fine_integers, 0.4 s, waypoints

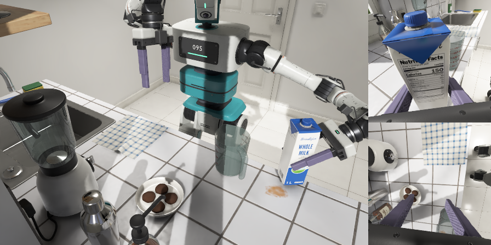R 515 68 315, 17 12 -98, -98 14 -15, 80. L 411 514 116, 51 -70 -50, -80 -59 1, 67. Camera 1109 589 693, -67 -47 -57, -56 83 -2
51482,6755,31470,-19355,22062,-366,8017,41067,51365,11565,21330,-10720,12260,6656

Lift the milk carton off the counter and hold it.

51437,6711,31481,-19349,22056,-367,8017,41051,51436,12294,21296,-10723,12302,6088
